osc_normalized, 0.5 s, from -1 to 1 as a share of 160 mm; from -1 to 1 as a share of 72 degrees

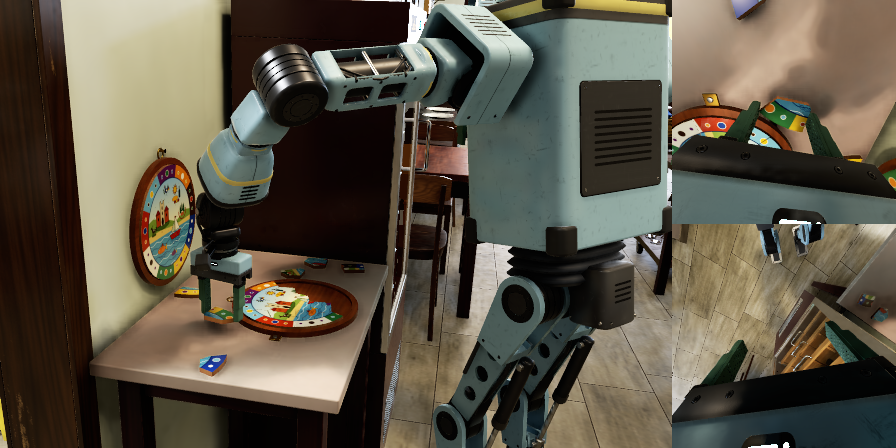R 286 -89 330, 0 0 -100, 0 100 0, 110. L 222 628 41, 0 0 -100, 84 55 0, 65. Base. Camera -816 1038 569, 80 -52 -30, -53 -85 4

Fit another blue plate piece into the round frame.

[0.000, 0.000, 0.000, 0.000, 0.000, 0.000, -1.00, -0.181, -0.763, 0.012, 0.004, -0.002, -0.428, -0.12, 0.000, 0.000, 0.000]
